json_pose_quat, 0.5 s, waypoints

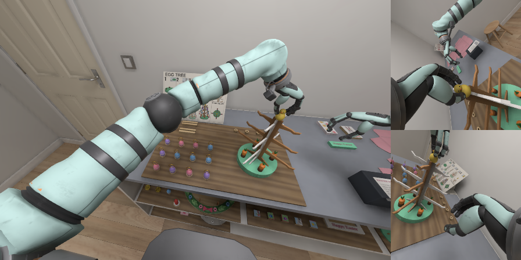R 514 -429 242, -3 31 -95, 77 62 18, 28, tips 13 19 105, 20 59 105, 5 60 105. L 511 -216 315, 14 -9 -99, -11 99 -10, 20, tips 12 -24 104, 20 -56 105, 5 -56 105. Base. Head 10 41. Camera 113 11 583, 70 13 -70, 17 -99 -1
{"right": {"position": [0.514, -0.429, 0.242], "rotation": [0.079, -0.416, -0.896, -0.134], "gripper": 0.028, "thumb": [0.013, 0.019, 0.105], "index": [0.020, 0.059, 0.105], "middle": [0.005, 0.060, 0.105]}, "left": {"position": [0.511, -0.216, 0.315], "rotation": [0.067, -0.057, 0.995, -0.049], "gripper": 0.020, "thumb": [0.012, -0.024, 0.104], "index": [0.020, -0.056, 0.105], "middle": [0.005, -0.056, 0.105]}, "base": [0.000, 0.000, 0.000], "head": [0.167, 0.709]}

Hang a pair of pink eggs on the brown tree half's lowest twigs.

{"right": {"position": [0.514, -0.428, 0.242], "rotation": [0.078, -0.416, -0.896, -0.133], "thumb": [0.012, 0.018, 0.105], "middle": [0.005, 0.059, 0.105]}, "left": {"gripper": 0.027, "thumb": [0.013, -0.019, 0.105], "index": [0.020, -0.058, 0.105], "middle": [0.006, -0.059, 0.105]}, "base": [0.000, 0.001, 0.000]}
